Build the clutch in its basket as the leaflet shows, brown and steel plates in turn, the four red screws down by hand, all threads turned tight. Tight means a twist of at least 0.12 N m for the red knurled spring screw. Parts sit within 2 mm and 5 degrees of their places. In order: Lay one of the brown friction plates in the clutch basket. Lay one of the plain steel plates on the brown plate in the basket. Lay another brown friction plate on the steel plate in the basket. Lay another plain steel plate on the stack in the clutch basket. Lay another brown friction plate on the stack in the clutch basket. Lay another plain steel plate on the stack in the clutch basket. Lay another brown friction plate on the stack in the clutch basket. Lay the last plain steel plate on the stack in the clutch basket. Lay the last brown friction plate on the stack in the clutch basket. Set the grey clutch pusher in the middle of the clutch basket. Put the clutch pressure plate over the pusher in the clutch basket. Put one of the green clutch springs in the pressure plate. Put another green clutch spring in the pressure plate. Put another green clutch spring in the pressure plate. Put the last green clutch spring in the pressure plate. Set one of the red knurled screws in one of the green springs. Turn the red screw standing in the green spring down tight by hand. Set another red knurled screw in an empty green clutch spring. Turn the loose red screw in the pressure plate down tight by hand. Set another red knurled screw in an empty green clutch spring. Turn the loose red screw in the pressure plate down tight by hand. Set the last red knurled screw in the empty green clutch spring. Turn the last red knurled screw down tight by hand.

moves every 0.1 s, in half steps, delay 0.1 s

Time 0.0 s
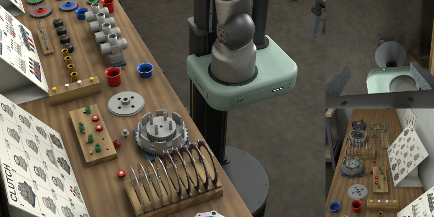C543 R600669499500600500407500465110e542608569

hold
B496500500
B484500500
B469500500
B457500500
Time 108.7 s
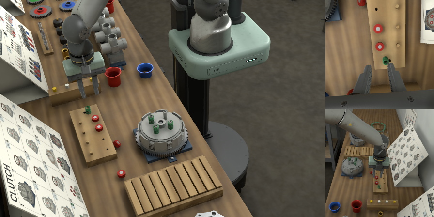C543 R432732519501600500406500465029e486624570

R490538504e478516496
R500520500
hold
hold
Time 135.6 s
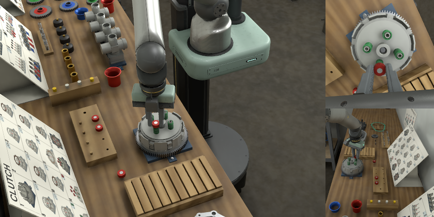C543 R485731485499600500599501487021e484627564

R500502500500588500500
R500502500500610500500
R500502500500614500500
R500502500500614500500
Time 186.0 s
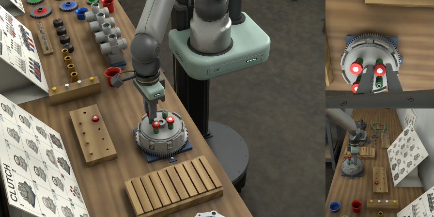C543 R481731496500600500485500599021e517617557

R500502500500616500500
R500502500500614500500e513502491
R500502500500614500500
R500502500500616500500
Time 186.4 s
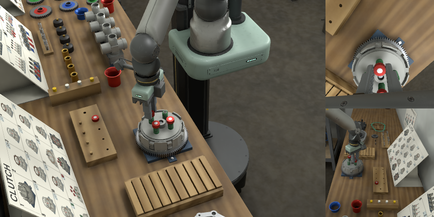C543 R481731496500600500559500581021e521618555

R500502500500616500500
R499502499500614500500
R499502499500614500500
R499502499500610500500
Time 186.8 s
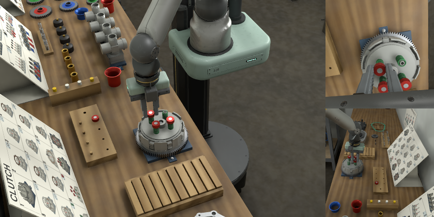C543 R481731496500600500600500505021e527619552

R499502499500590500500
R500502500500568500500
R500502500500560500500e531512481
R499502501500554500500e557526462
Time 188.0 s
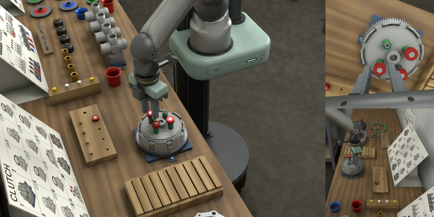C543 R480731495500600500569500428030e539624545

R501500501500490500500e504502496
R501500501500450500500e501500499
R500500500500408500500
R499500501500390500500
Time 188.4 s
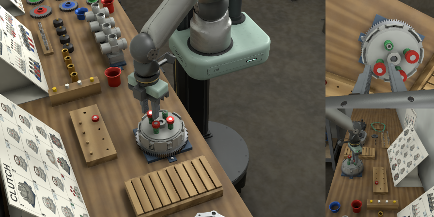C543 R481731496500600500586500449030e538623545

R499500501500386500500
R500500500500384500500e462486523
R500500500500384500500
R500500500500386500500
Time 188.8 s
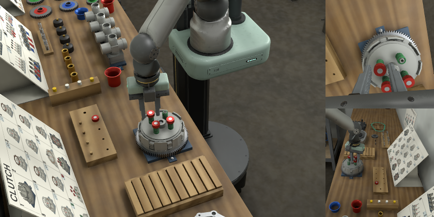C543 R480731496500600500594500535030e530620550

R500500500500386500500
R499500499500386500500
R500500500500386500500
R500500500501386499500
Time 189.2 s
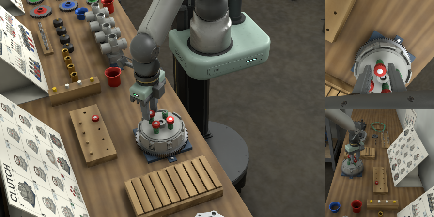C543 R481731496499600500522500598030e524618554

R500500500501386499500
R500500500499384499500
R500500500499384499500
R500500500500386500500
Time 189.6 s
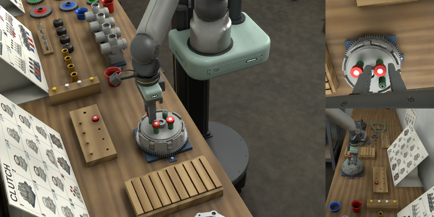C543 R480731496500600500447500585030e519618556

R500500500500386500500
R500500500500386500500
R500500500500386500500
R500500500500386500500
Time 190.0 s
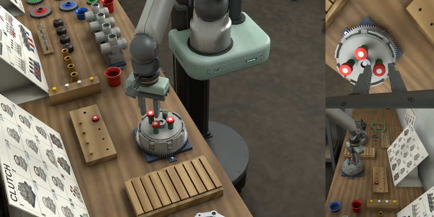C543 R480731495500600500400500501030e515617558

R500500500500386500500
R500500500500386500500
R500500500500384500500
R500500500500384500500
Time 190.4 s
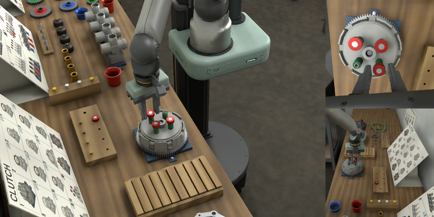C543 R480731496500600500428500431030e511617561

R500500500500386500500
R501500501500386500500
R500500500500386500500
R500500500500386500500
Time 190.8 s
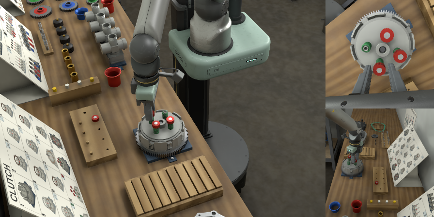C543 R481731496500600500508500400030e506618563

R500500500499386499500
R500500500499386499500
R500500500500394500470e467506514
R500500500500434500500
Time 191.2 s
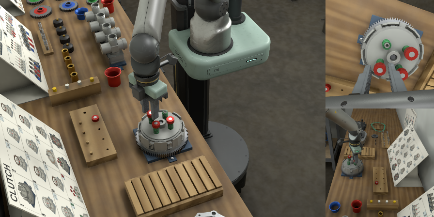C543 R481731496500600500582500443030e500619565

R497500500500478500500
hold
R500500500500508500500
R500500500500550500500
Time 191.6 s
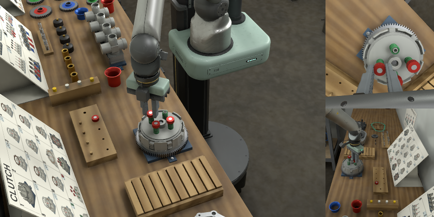C543 R481731496500600500591500458021e499619566

R500500500500594500500
R500500500500612500500
R500500500500614500500
R500500500500616500500
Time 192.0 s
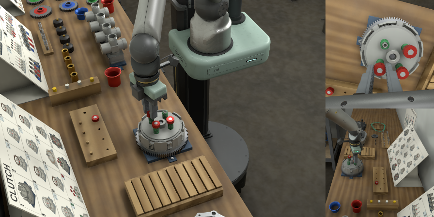C543 R481731496500600500543500410021e504618564

R500500500500616500500
R500500500500614500500
R500500500500614500500
R500500500500614500500
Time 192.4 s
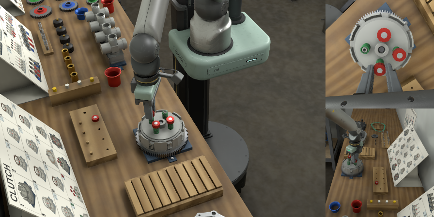C543 R481731496500600500447500415021e509617561

R499500499500614500500
R499500499500614500500
R499500499500616500500
R499500499500616500500
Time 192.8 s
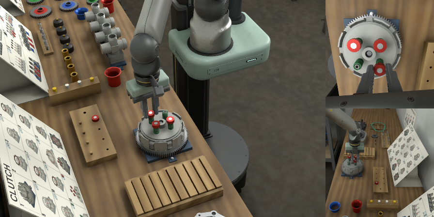C543 R481731496500600500403500476021e514617559

R499500499500614500500
R499500499500614500500
R499502499500614500500
R499500499500614500500
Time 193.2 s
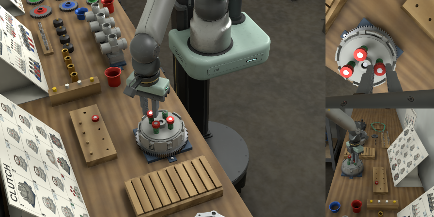C543 R481731496500600500427500569021e518618557

R499500499500616500500e513502491
R497500500500616500500
R497500500500614500500
R497502500500614500500
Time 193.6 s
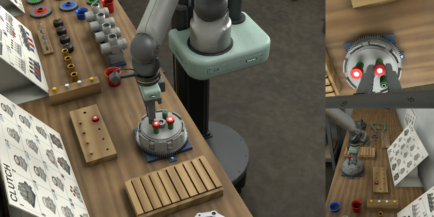C543 R481731496500600500497500600021e522618554

R497502500500614500500
R497500500501614501500
R497500500501616501500
R497500500501616501500
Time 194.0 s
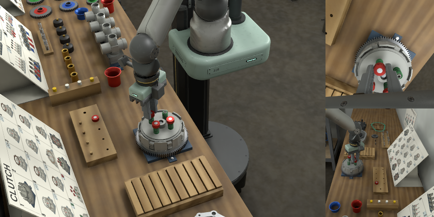C543 R481731496500600500582500557021e528619551

R497502500501614501500
R499502501500614500500
R499502501500616500500
R499502501501616501500
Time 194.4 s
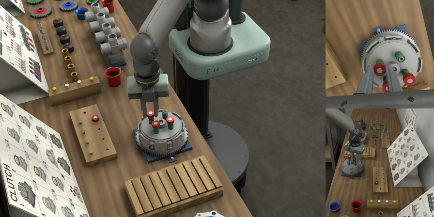C543 R481731496500600500599500483021e535622547

R499502501501606501500e550528466
R499500501500564500500
R500500500500522500500e518512487
hold
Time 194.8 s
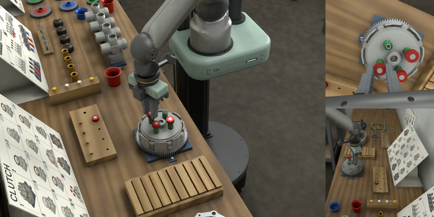C543 R481731496500600499569499428021e542626543

hold
R499500501500498500510
hold
hold
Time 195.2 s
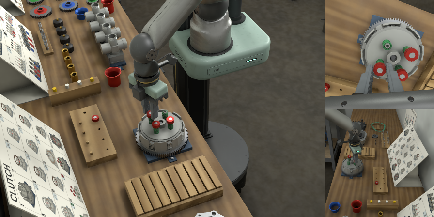C543 R480731496500600500570500428031e542626542

hold
R501502499500492500500
R500500500500450500500e500502497
R500500500500406500500
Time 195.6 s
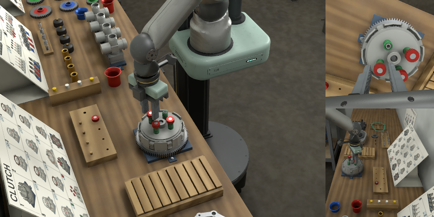C543 R480732496500600500581500441031e542626542

R500500500500390500500
R499500501500386500500e456478529
R500500500500386500500
R500498500500386500500
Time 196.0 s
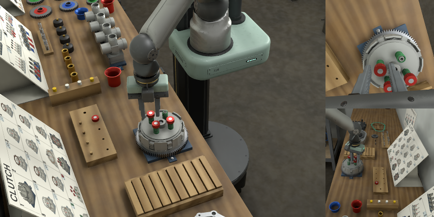C543 R480732496500600500597500524031e534622548

R501498499500386500500
R500500500500386500500
R500500500500386500500
R500500500501386499500
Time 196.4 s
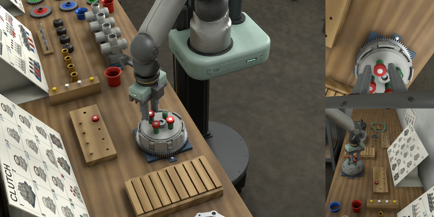C543 R481732496500600500543500590031e528619552

R500500500501384499500
R500500500499384499500
R500500500499386499500
R500500500500386500500
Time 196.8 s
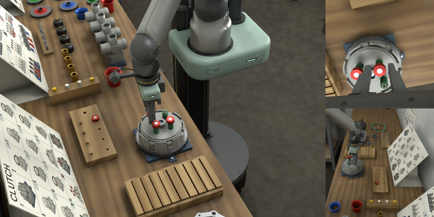C543 R481731496500600500456500590031e522618555

R500500500500386500500
R500500500500386500500
R500500500500386500500
R500500500500386500500
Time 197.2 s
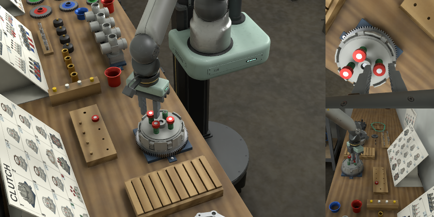C543 R481732496500600500403500523031e518618557

R500500500500386500500
R500500500500384500500
R500500500500384500500
R500500500500386500500
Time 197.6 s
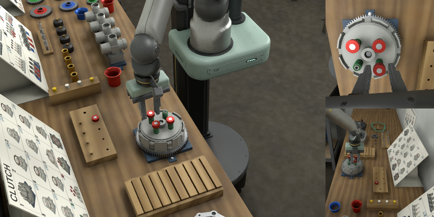C543 R481732496500600500421500439031e513617559

R500500500500386500500
R500500500500386500500
R500500500500386500500
R500500500500384500500
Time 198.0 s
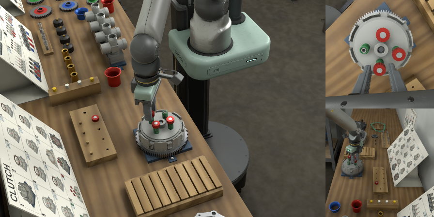C543 R481732496500600500497500400031e509618561

R500500500500386500500
R500500500500386500500
R500500500501386499500
R500500500501394499469e468504512
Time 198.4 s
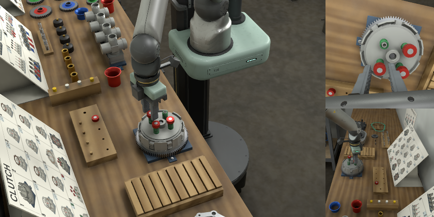C543 R481731496500600501576500435031e504618563

R500500500500434500500
hold
R499500501499498499500
R499500501499508499500
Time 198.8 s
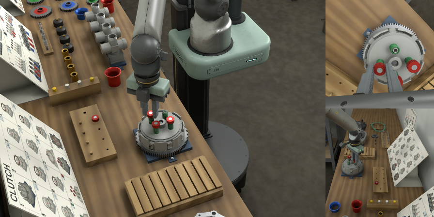C543 R481731496500600500592500460021e501618565

R499502501500550500500
R499502501500594500500
R499502501500612500500
R500502500500616500500
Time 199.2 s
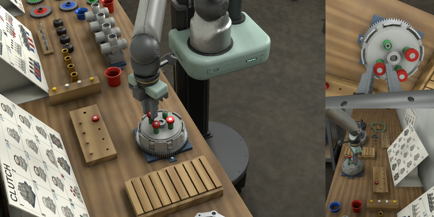C543 R481731496500600500554500416021e505618563

R500502500501616501500
R500502500501616501500
R500502500500616500500
R500502500500614500500
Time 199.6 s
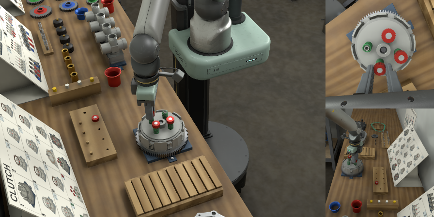C543 R481731496500600500468500405021e509617561

R500502500501614501500
R500502500501616501500
R499502499500616500500
R499502499500614500500
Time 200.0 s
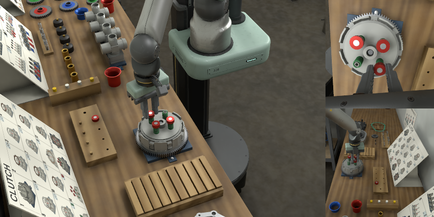C543 R481732496500600500406500465021e514617559

R499502499500614500500
R499502499500616500500
R499502499501616501500
R499502499501614501500
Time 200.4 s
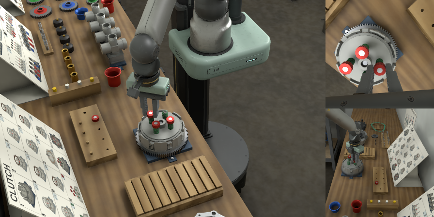C543 R481732496500600500414500551021e519618556

R499502499500616500500
R497502500499616501500
R497502500501614501500
R497502500501614501500
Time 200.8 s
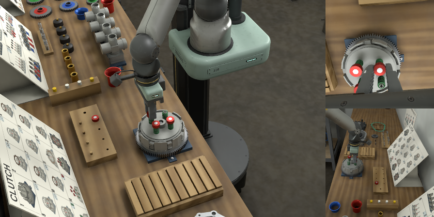C543 R481732496501600500485500599021e523618554

R497502500501616501500
R497502500501616501500e521506487
R497502500501614501500
R497502500501616501500
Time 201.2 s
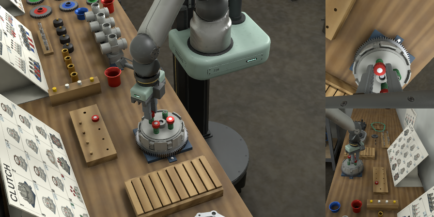C543 R481732496501600500567500574021e528620551

R497502500501616501500
R499502501501614501500
R499502501501614501500
R499502501500614500500
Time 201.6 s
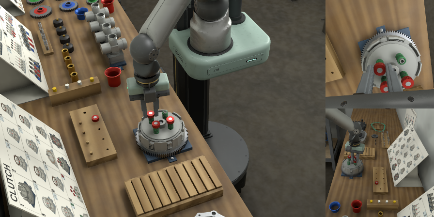C543 R481732496500600500599500483021e535622547

R499502501500616500500
R499502501501608501500e549530467
R499502501501564501500
R499502501500520500500e518512487
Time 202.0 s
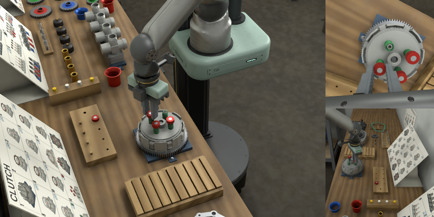C543 R481732496500600500571500430021e543627542

R499502501500504500500
hold
R499502501500500500510
R500502500501498501509
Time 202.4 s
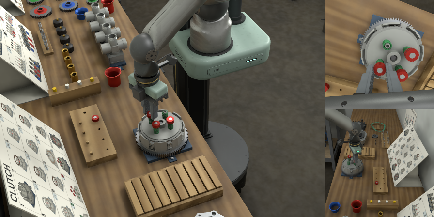C543 R480732496500600500570500428031e544627541

R500500500501490501500
R500500500500450500500
R500500500501408499500
R500500500501390499500
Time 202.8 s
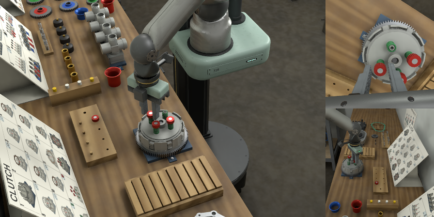C543 R480732496500600501595500469030e541625543

R500500500500384500500
R499498501499384499500
R500498500499386499500
R501500499500386500500
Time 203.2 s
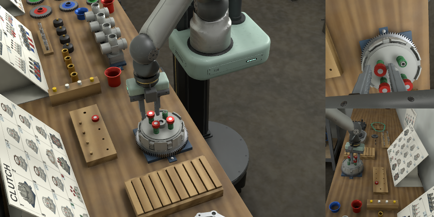C543 R480732496500600500584500555030e533621548

R501500499500386500500
R500500500500386500500
R499500501501386499500
R500500500501386499500
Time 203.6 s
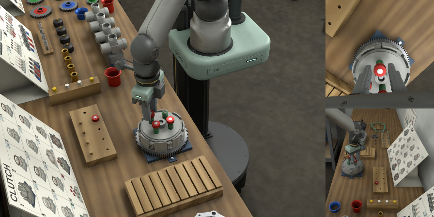C543 R481732496500600500521500598030e527619552

R500500500500386500500
R500500500499384499500
R500500500500384497500
R500500500500386500500
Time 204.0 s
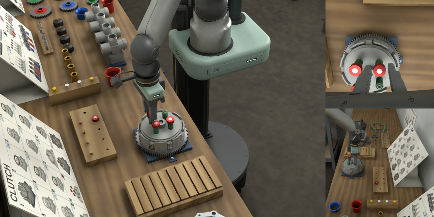C543 R480732496500600500437500578030e521618555

R500500500500386500500
R500500500500386500500
R500500500500386500500
R501500501500386500500
